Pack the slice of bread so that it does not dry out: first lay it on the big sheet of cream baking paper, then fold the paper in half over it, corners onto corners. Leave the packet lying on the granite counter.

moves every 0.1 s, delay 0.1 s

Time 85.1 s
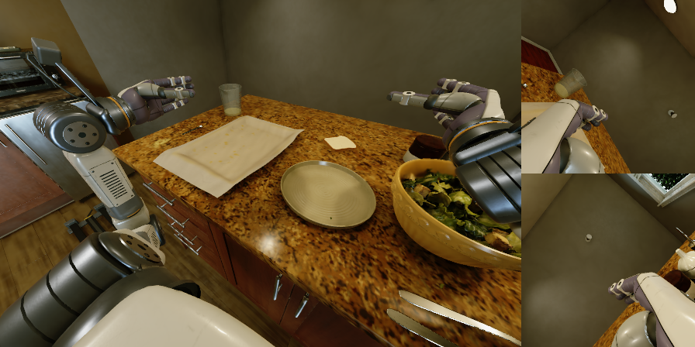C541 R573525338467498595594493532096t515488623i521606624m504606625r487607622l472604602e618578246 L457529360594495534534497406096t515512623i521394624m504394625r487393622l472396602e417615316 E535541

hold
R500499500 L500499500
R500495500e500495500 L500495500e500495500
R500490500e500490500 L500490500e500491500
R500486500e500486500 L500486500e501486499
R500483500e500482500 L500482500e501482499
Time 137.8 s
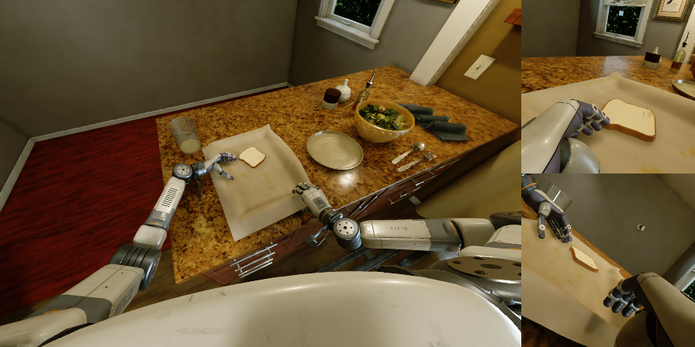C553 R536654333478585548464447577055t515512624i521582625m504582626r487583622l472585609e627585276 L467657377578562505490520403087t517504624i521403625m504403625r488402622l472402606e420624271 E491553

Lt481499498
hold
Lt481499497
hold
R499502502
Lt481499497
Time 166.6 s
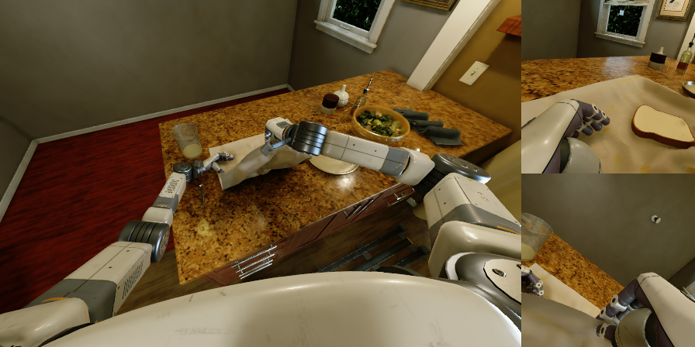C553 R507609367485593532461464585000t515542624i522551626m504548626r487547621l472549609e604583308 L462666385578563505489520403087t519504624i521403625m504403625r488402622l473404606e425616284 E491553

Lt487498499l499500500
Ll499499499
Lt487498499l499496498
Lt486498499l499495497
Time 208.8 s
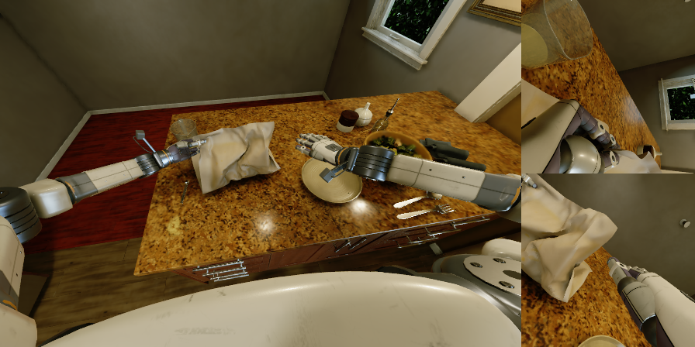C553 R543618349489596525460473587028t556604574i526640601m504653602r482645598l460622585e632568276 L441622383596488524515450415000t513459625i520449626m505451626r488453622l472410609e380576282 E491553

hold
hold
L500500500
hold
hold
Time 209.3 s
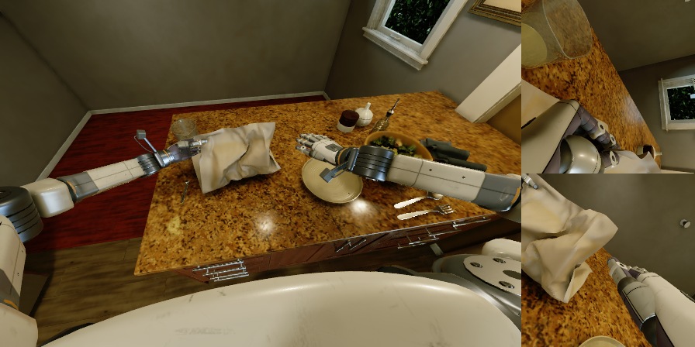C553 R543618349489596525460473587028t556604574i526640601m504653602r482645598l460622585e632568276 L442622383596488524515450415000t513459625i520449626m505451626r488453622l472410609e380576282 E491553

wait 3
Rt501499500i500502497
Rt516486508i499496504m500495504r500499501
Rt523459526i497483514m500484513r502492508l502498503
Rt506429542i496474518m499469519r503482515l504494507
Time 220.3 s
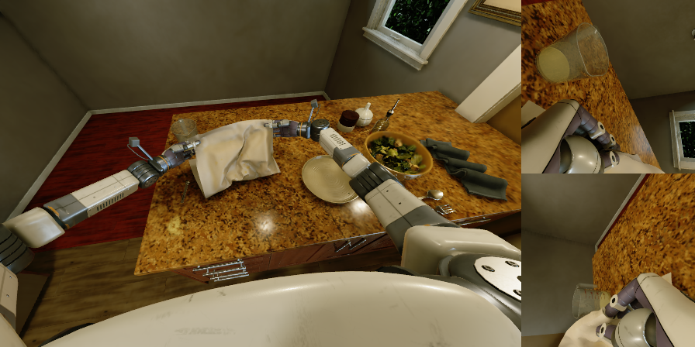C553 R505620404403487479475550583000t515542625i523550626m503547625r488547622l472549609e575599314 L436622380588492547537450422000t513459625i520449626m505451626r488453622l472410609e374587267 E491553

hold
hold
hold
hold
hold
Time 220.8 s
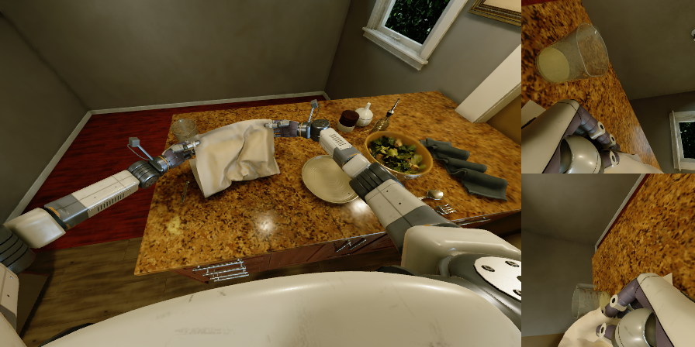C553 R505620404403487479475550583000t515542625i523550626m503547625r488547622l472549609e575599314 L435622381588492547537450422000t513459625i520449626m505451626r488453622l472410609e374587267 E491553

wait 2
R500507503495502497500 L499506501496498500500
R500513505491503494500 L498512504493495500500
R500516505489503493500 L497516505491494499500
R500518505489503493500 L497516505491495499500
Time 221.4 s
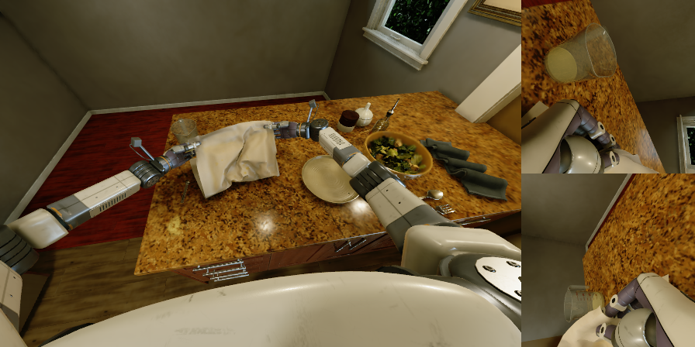C553 R505624406402492483482560578000t515542625i523550626m503547625r488547622l472549609e575598315 L435626382585496552541444428000t513459625i520449626m505451626r488453622l472410609e375589267 E491553

R501519504489504494500 L497516504491495500500
R501518502489504494500 L498516504491495500500
R503518500488505494500 L499517503491496500500
R504517500489506494500 L499515503491497501500
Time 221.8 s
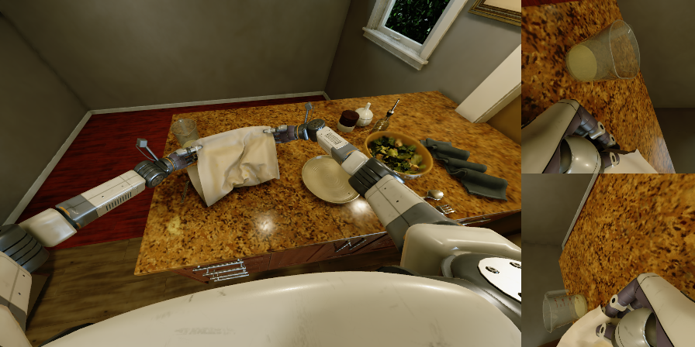C553 R505632407401498490492573568000t515542625i523550626m503547625r488547622l472549609e575597316 L434633384582503557545435439000t514459625i520449626m505451626r488453622l472410609e377590269 E491553

R504517500490506494500 L500515503491498501500
R503515499491505495500e505495502 L500514502492498500500
R502509499494503497500 L499509501
R501503500
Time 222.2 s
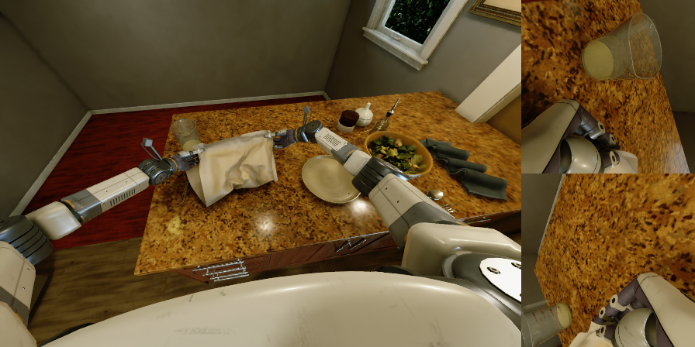C553 R506639407400504497501581558000t515542625i523550626m503547625r488547622l472549609e576595316 L434639385580509559547429447000t514459625i520449626m505452626r488453622l472410609e378589272 E491553

L499500500
hold
hold
hold
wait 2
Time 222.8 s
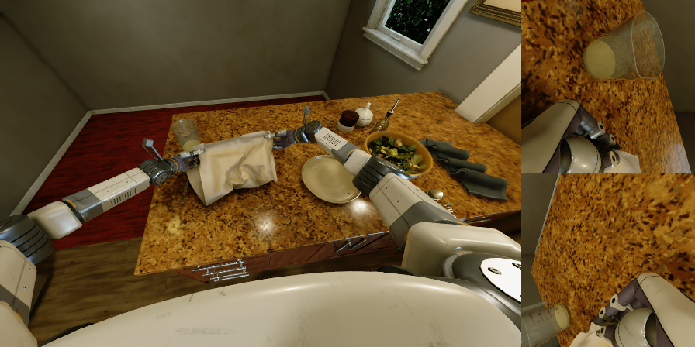C553 R506639407400504497502581558000t515542625i523550626m503547625r488547622l472549609e576595317 L434639385580509559547429447000t514459625i520449626m505452626r488453622l472410609e379589273 E491553

R496502502500502500500 L495502500499498501500
R491505504500503500500 L492504500498497501500
R488507504501503500500 L490506500498496501500
R488506505501503500500 L490506501498496500500
R489506505500504500500 L491506500498496500500
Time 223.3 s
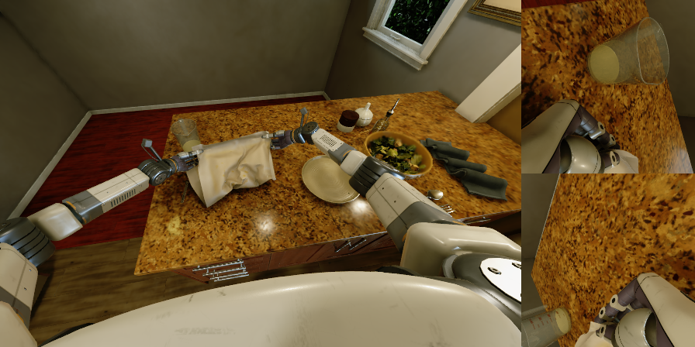C553 R502641409400504501504581559000t515542625i523550626m503547625r488547622l472549609e572596317 L431641385577512562550429451000t514459625i520449626m505452626r488453622l472410609e379591271 E491553

R489505505500504500500 L491505500498496501500
R489506504501504500500 L491506500498496501500
R489506505501503500500 L491505501498496501500
R489506505500503500500 L491505501498496501500
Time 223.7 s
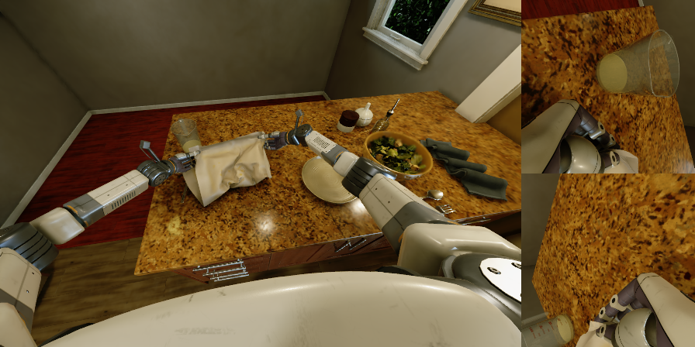C553 R498643411400504507507580559000t515542625i523550626m503547625r488547622l472549609e567597318 L427643386574514566553428456000t514459625i520449626m505452626r488453622l472410609e379593270 E491553

R488506505500504500500 L491505501498496500500
R489506505500504499500 L491505500498497500500
R490506504500503499500 L492504500499497501500e502506496
R494503503501502500500 L494503500e502507496
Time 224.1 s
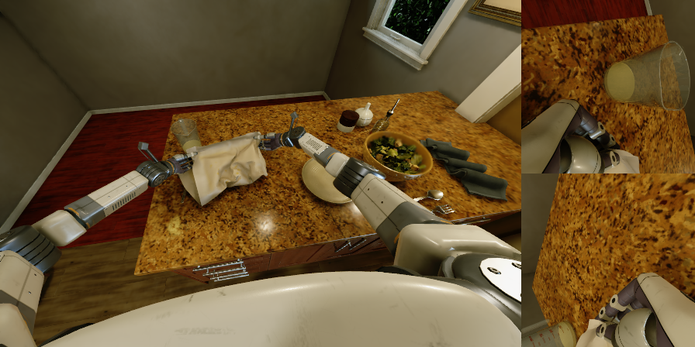C553 R493646413401505511510580559000t515542625i523550626m503547625r488547622l472549609e562598318 L423645386570517569556427461000t514459625i520449626m505452626r488453622l472410609e380595269 E491553

L498502500499499500500
hold
hold
hold
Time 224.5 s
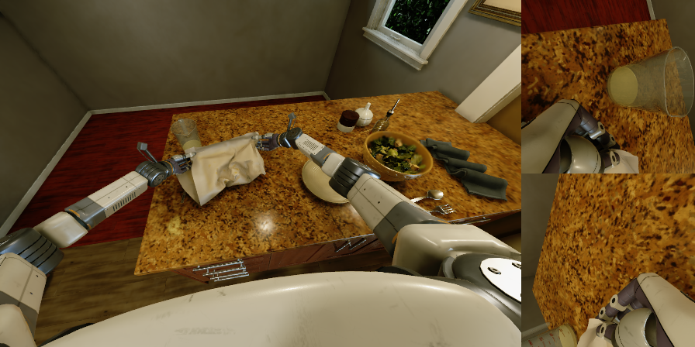C553 R492646414401504513511580559000t515542625i523550626m503547625r488547622l472549609e561598318 L422646386569517570557427462000t514459625i520449626m505452626r488453622l472410609e380595268 E491553

hold
hold
hold
hold
R506499494499502500500 L504499498501501500500
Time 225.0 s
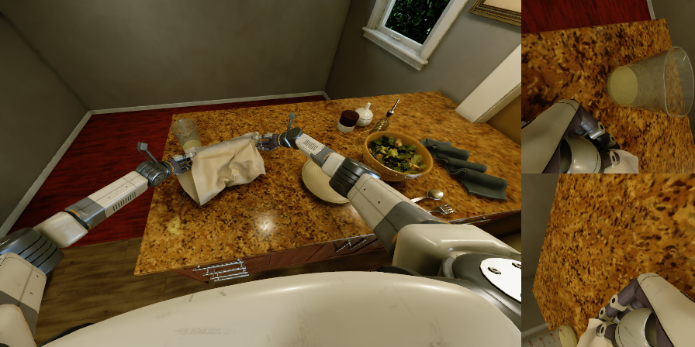C553 R492646414401504513511580559000t515542625i523550626m503547625r488547622l472549609e561598318 L422646386569517570557427462000t514459625i520449626m505452626r488453622l472410609e380595268 E491553

R512499488499503500500 L509499497501503500500
R516499483499504500500 L512498496501504500500
R517499482500504500500 L513497496501504500500
R516499482500504500500 L512499496500504500500
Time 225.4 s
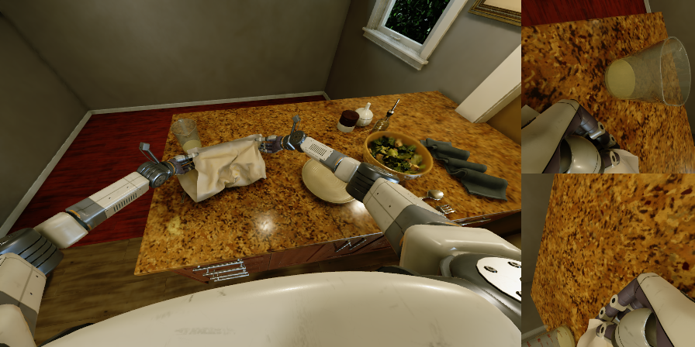C553 R498646408402505518515580558000t515542625i523550626m503547625r488547622l472549609e576599314 L427645385572516567555427458000t514459625i520449626m505452626r488453622l472410609e380595268 E491553

R515499482499504500500e533491493 L511500496500504500500
R514498483499503500500 L511499497501504500500
R515498483499503500500 L512498497501504500500
R515499482499504500500 L513498496501504500500
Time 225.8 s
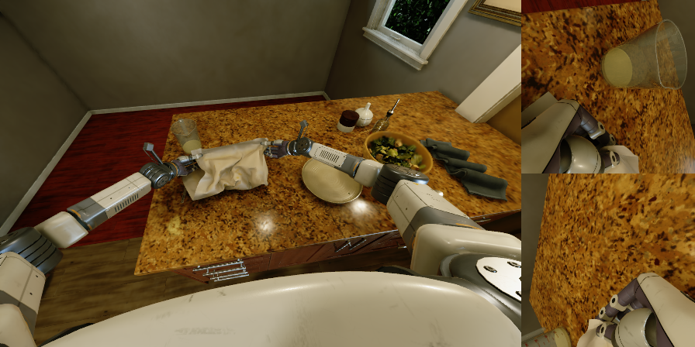C553 R504645401403505523518581556000t515542625i523550626m503547625r488547622l472549609e590595311 L432645383576516563552428455000t514459625i520449626m505452626r488453622l472410609e380595269 E491553

R515499483500504499500 L513498496501504500500
R515499483500504499500 L512499496501504500500
R515499483499504500500 L512498497501504500500
R514498482498503501500 L512499497500505500500
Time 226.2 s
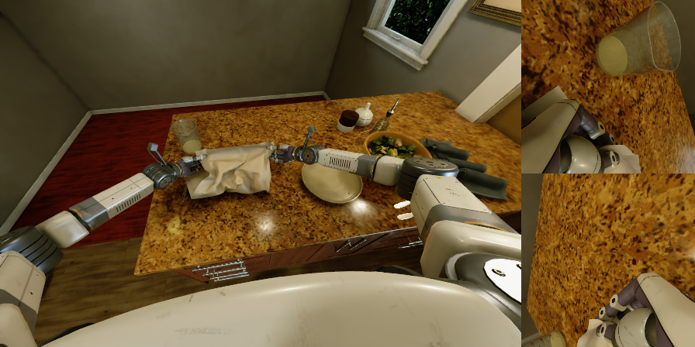C553 R511645394405506529522581554000t515542625i523550626m503547625r488547622l472549609e599586310 L437644381580515559550429451000t514459625i520449626m505452626r488453622l472410609e380595269 E491553

R514499482498503500500 L512499496500505500500
R515499483499504500500 L511498496501504500500
R514498486500504500500 L509498497501503500500
R509499491 L505499498
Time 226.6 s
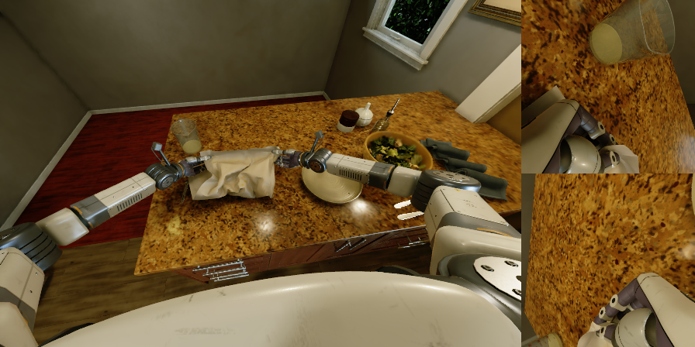C553 R517644387406507534525582552000t515542625i523550626m503547625r488547622l472549609e606592300 L442643380583514554546429447000t514459625i520449626m505452626r488453622l472410609e380593271 E491553

hold
hold
R500500501
hold
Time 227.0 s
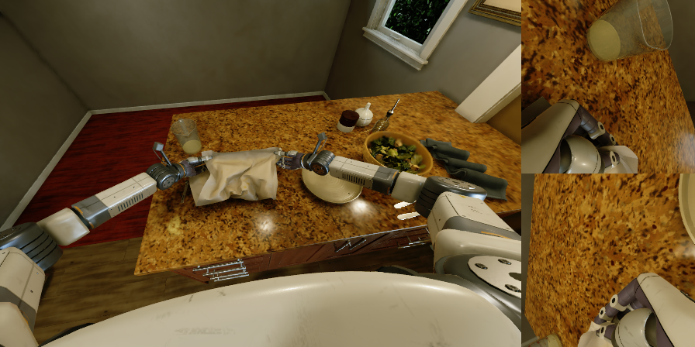C553 R517644386406507535525582552000t515542625i523550626m503547625r488547622l472549609e607592299 L443644379583514553546429447000t514459625i520449626m505452626r488453622l472410609e380593270 E491553

hold
hold
hold
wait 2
Rt502518493i497490496m501496498
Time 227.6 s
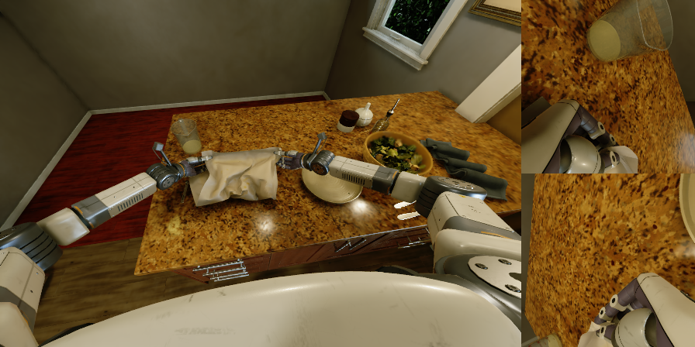C553 R517644386406507535525582552000t515542625i523550626m503547625r488547622l472549609e607592299 L443643379583515553546429447000t514459625i520449626m505452626r488453622l472410609e380593271 E491553

Rt501505498i498501500m500507501r499510501l497509502
Rt500482501i499520502m499527503r499524502l497523503
Rt500468500i499531500m500537501r499531500l499531501
Rt500468500m501527499r501523499l503527498
Rt500481499i499518498m502514497r501511498
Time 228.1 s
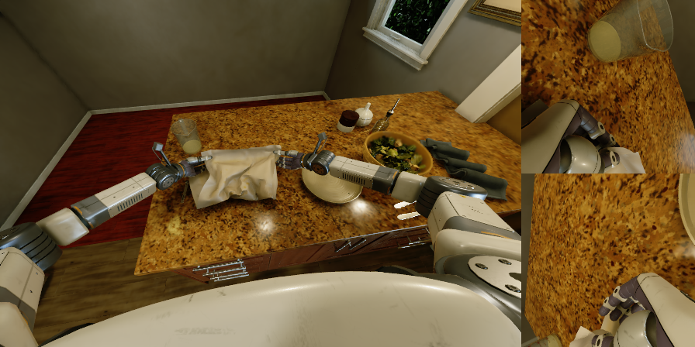C553 R518644386406507535525582552048t515516625i521577627m503580627r487577623l471579611e607592299 L442644379583515553546429447000t514459625i520449626m505452626r488453622l472410609e380593270 E491553

Rr501508499l502507498
hold
hold
Rl500501500
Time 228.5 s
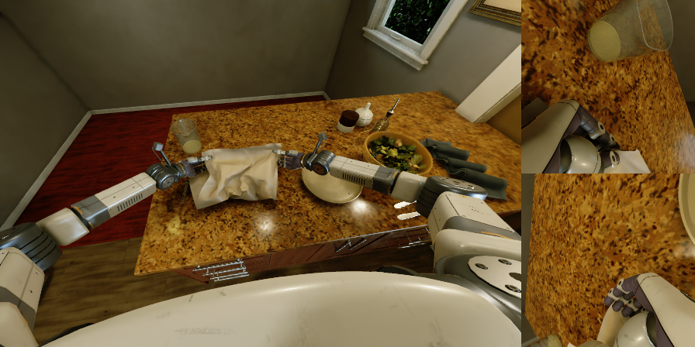C553 R518644386406507535525582552061t515509625i521585625m504585625r488585622l472587609e607592299 L442643379583515553546429447000t514459625i520449626m505452626r488453622l472410609e380593270 E491553

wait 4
R502500500
R510498498
R520496496
R524495494
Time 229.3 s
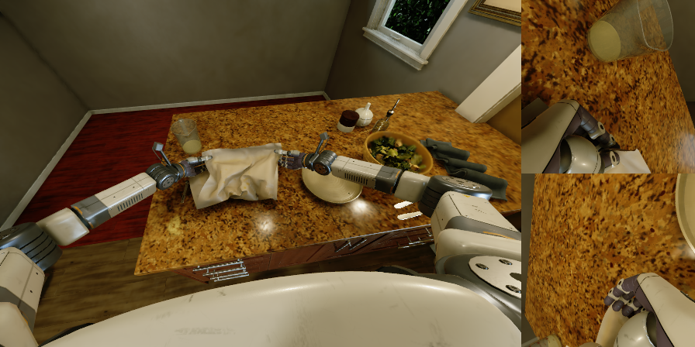C553 R522643385406507535525582552061t515509625i521585625m504585625r488585622l472587609e610590298 L443644379583514553546429447000t514459625i520449626m505452626r488453622l472410609e380593270 E491553

R525495494501500499500e516479496
R523496493504498498500e515478496
R521496493507496496500
R516497492511494494500
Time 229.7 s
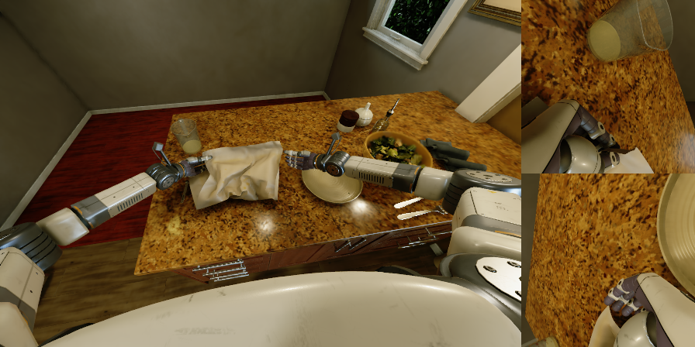C553 R532642383406508533526578556061t515509625i521585625m504585625r488585622l472587609e616581296 L442643379583514553546429447000t514459625i520449626m505452626r488453622l472410609e380593270 E491553

R510497492514492493500
R507498492515491493500
R507497493515491492500
R507498493515491492500
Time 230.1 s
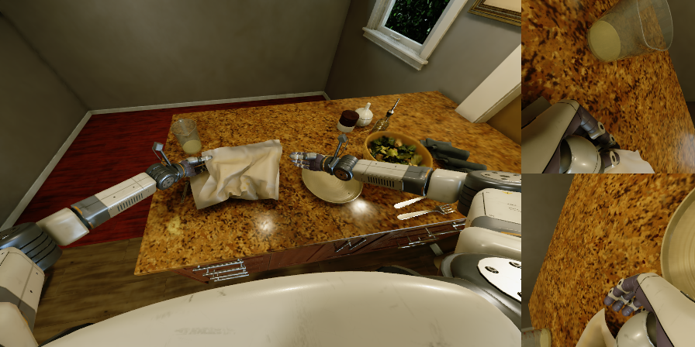C553 R535641379403512523526561575061t515509625i521585625m504585625r488585622l472587609e619580293 L442643379583515553546429447000t514459625i520449626m505452626r488453622l472410609e380593270 E491553

R507498493515491492500
R507498493515492492500
R507498492515492492500
R507497492515491493500
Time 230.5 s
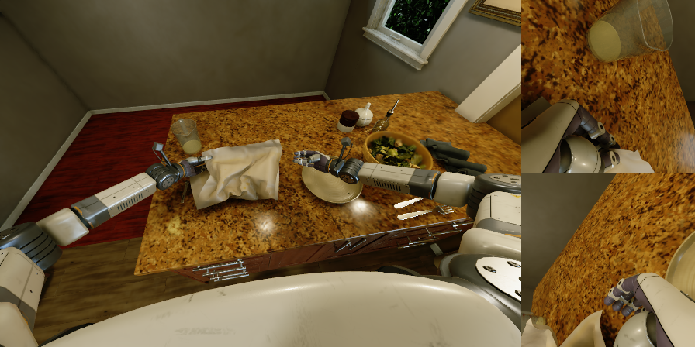C553 R538640375403520514521540589061t515509625i521585625m504585625r488585622l472587609e621579291 L442643379583515553546429447000t514459625i520449626m505452626r488453622l472410609e380593270 E491553

R507497493515491492500
R507498493515492492500
R506498493515492492500
R507498492515491492500
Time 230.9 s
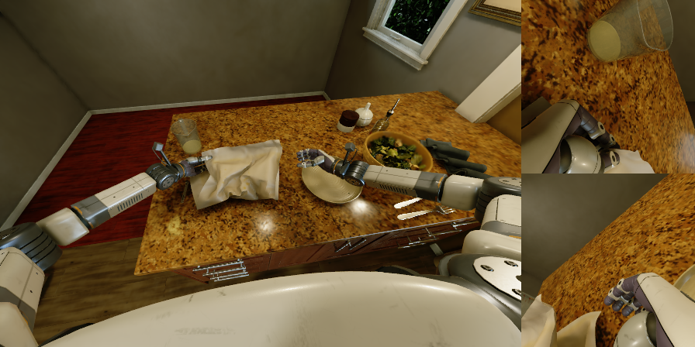C553 R541639372405529507513517598061t515509625i521585625m504585625r488585622l472587609e623578288 L442643379583515553546429447000t514459625i520449626m505452626r488453622l472410609e380593270 E491553

R507497492514491493500
R506497492514492493500
R505498491515492492500
R504500490515491492500
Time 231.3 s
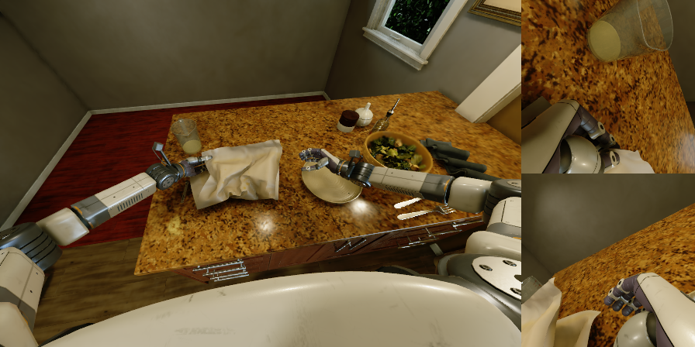C553 R544639368408539503501494600061t515509625i521585625m504585625r488585622l472587609e625577286 L442643379583515553546429447000t514459625i520449626m505452626r488453622l472410609e380593270 E491553

R502500490515491492500
R500501489515491492500
R498502488515491492500
R496504487515492493500
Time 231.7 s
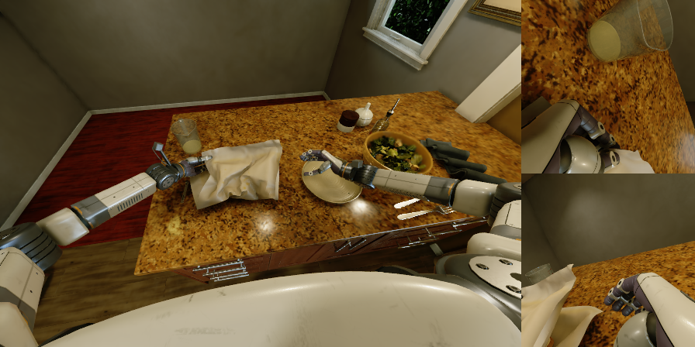C553 R544639363413550501486473595061t515509625i521585625m504585625r488585622l472587609e626577284 L442643379583515553546429447000t514459625i520449626m505452626r488453622l472410609e380593270 E491553

R494504486515492493500
R492505485515491492500e501500498
R491506484515491492500
R490507484514492492500
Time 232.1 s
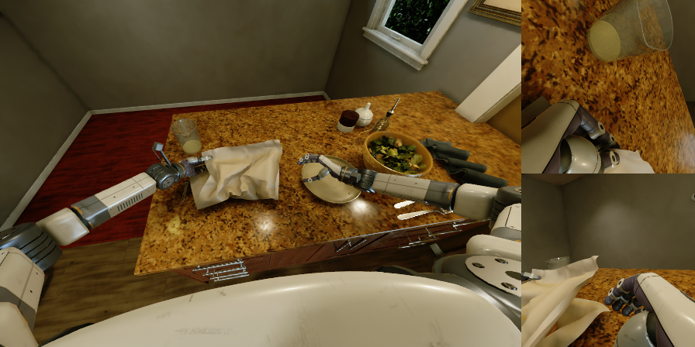C553 R542642357419559503470455585061t515509625i521585625m504585625r488585622l472587609e626578283 L442643379583515553546429447000t514459625i520449626m505452626r488453622l472410609e380593270 E491553

R489508483515491492500
R489508482515491492500
R489507483515491492500
R489508483514491492500
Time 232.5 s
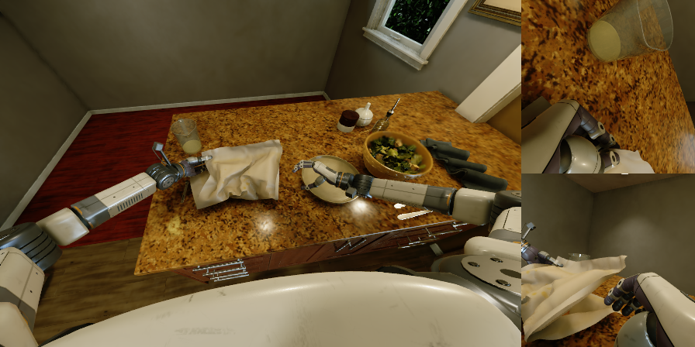C553 R537645350426567507454443568061t515509625i521585625m504585625r488585622l472587609e626580282 L442643379583515553546429447000t514459625i520449626m505452626r488453622l472410609e380593270 E491553

R489508483515491493500
R489508482515492493500
R489507483515492492500
R489508482515491492500
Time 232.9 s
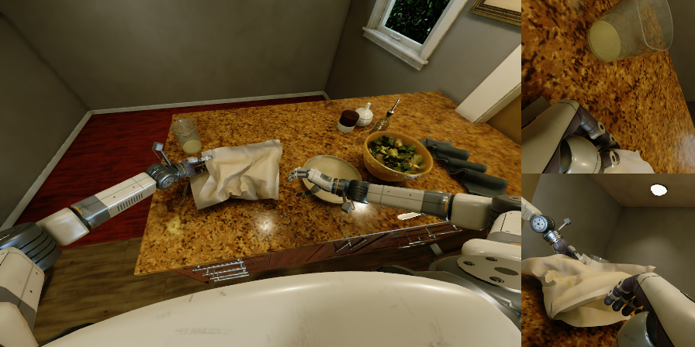C553 R533649343433573514440436548061t515509625i521585625m504585625r488585622l472587609e626582281 L442643379583515553546429447000t514459625i520449626m505452626r488453622l472410609e380593270 E491553

R489508483514491492500
R490508484513492493500
R492506487511494494500
R496504492506497497500
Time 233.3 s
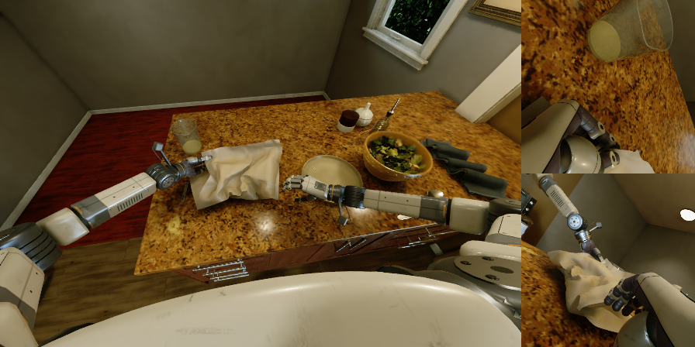C553 R529652337439577521429436528061t515509625i521585625m504585625r488585622l472587609e626584280 L442643379583515553546429447000t514459625i520449626m505452626r488453622l472410609e380593270 E491553

R499501498502499499500
hold
hold
R500500500
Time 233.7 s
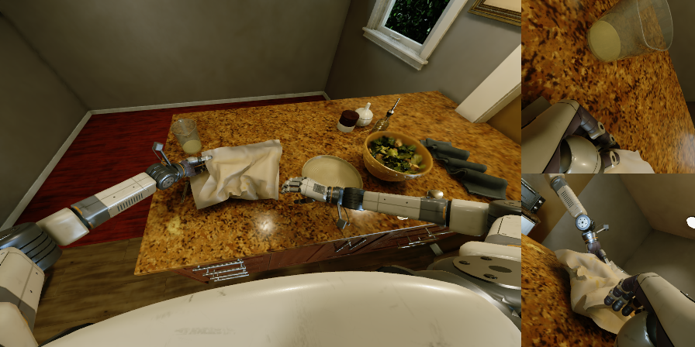C553 R528653336440577522428436526061t515509625i521585625m504585625r488585622l472587609e626584279 L442643379583515553546429447000t514459625i520449626m505452626r488453622l472410609e380593270 E491553

hold
hold
hold
hold
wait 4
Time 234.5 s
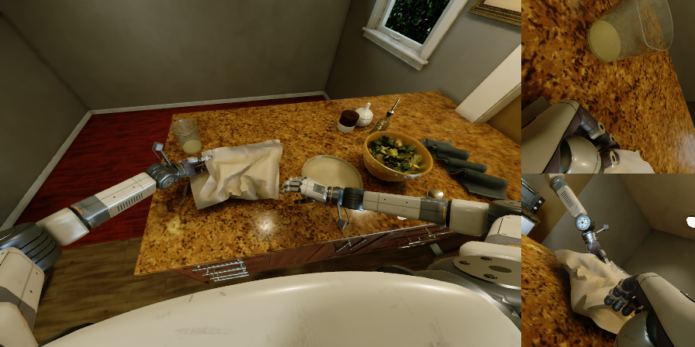C553 R528653336440577522428436526061t515509625i521585625m504585625r488585622l472587609e626584279 L442643379583515553546429447000t514459625i520449626m505452626r488453622l472410609e380593270 E491553

hold
R494498503501494502500t500490500i500509500m500510500r500510500l500508498
R489496507501487505500
R485496510501484506500l500507498
R484498510501484506500
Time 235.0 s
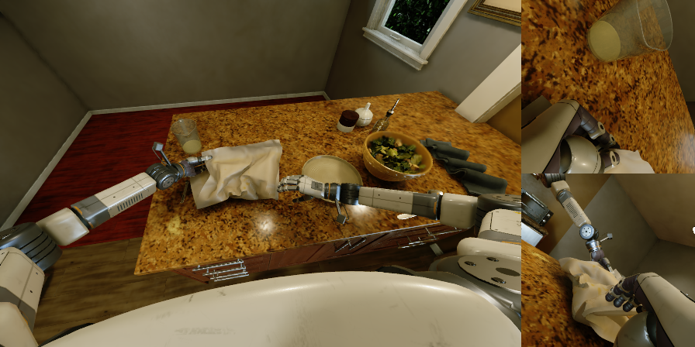C553 R524651338433573514429431515079t515500625i521593625m504594625r488594622l472595607e621585286 L442643380583515553546429447000t514459625i520449626m505452626r488453622l472410609e380593271 E491553

R483502507501487504500i500501500
R482507504501492502500
R483511501500497501500
R484512501
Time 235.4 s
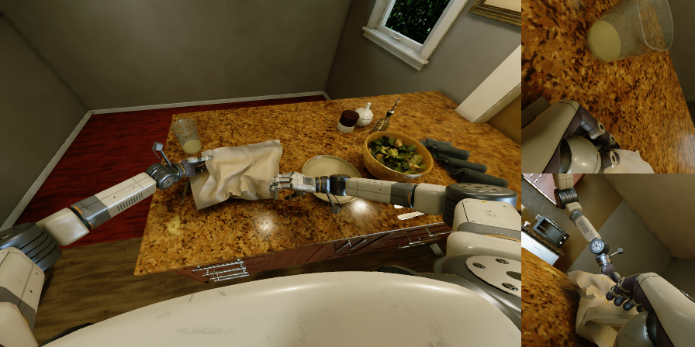C553 R517653340428570505431428505080t515499625i521594625m504594625r488595622l472595607e614590293 L442643379583515553546429447000t514459625i520449626m505452626r488453622l472410609e380593270 E491553

R485513501500500500500
R487512501
R492508500
hold
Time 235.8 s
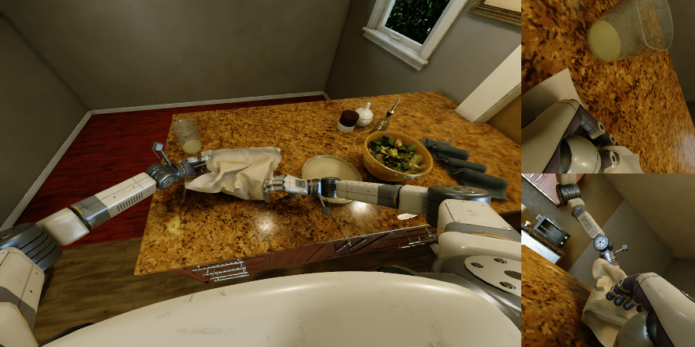C553 R512658340428569505431428505080t515499625i521594625m504594625r488595622l472595607e610594295 L442643379583515553546429447000t514459625i520449626m505452626r488453622l472410609e380593270 E491553

R500500500
hold
hold
hold
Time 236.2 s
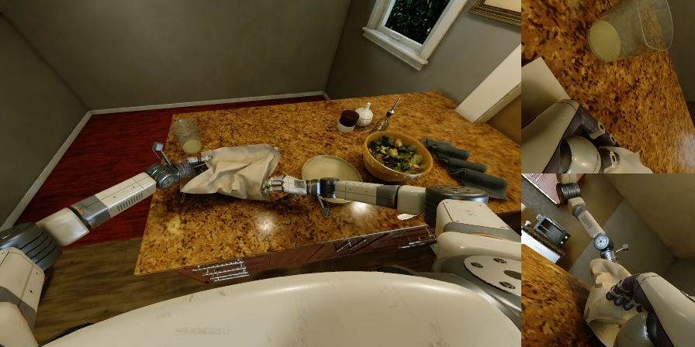C553 R511658340428570505431428505080t515499625i521594625m504594625r488595622l472595607e610594295 L442643379583515553546429447000t514459625i520449626m505452626r488453622l472410609e380593271 E491553

hold
hold
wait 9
R499501500t500502500i500498500m500497500r500498500l500498501
R498502500t500504500i500495500m500495500r500495500l500495502
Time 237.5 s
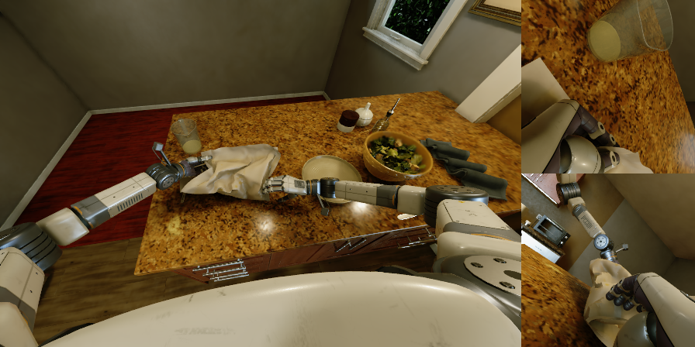C553 R511658340428570505431428505080t515499625i521594625m504594625r488594622l472594607e610594295 L442643379583515553546429447000t514459625i520449626m505452626r488453622l472410609e380593270 E491553

R497503499500500499500t500504500m500495500
R497503499t500504500i500495500m500495500r500495500l500495501
R497502500500500499500t500504500i500495500m500495500r500495500l500495500
R497502500500500499500t500504500i500495500m500495500r500495500l500496500e498498504
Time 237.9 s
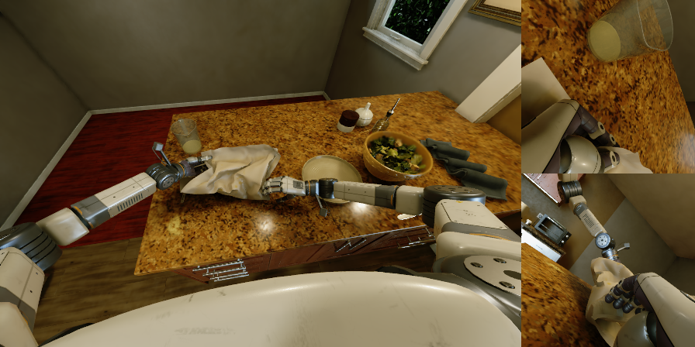C553 R510659340429570505430429505068t515504625i521587625m504587625r488588622l473587609e609595296 L442643379583515553546429447000t514459625i520449626m505452626r488453622l472410609e380593270 E491553

R496502500500500499500t500504500i500495500m500495500r500495500l500495500
R496503500500500499500t500504500i500495500m500495500r500495500l500495500
R497502500t500504500i500495500m500495500r500495500l500495500
R498502500500500499500t500504500i500495500m500495500r500495500l500495500
